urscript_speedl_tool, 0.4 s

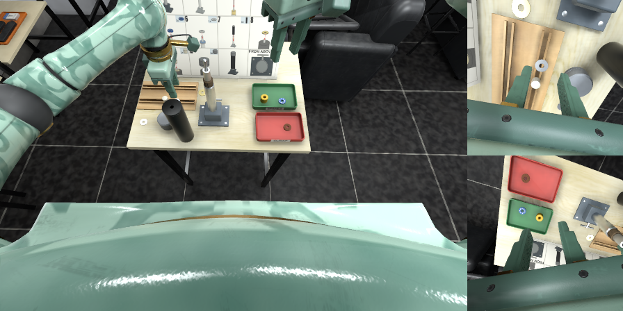R 105 278 338, 0 100 0, -88 0 -47, 37. L -181 455 398, -1 100 0, -2 0 -100, 37. Base. Head 0 69. Camera 1321, 0 93 36, 100 0 0

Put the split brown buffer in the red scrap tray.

speedl(in_tool([0.000, 0.000, 0.000, 0.00, 0.00, 0.00]), a=5) # right
rq_move(170) # right
speedl(in_tool([0.114, 0.042, -0.182, 0.01, 0.00, 0.00]), a=5) # left
rq_move(183) # left
set_base([0.000, 0.000, 0.000])
set_head([0.00, 0.00])
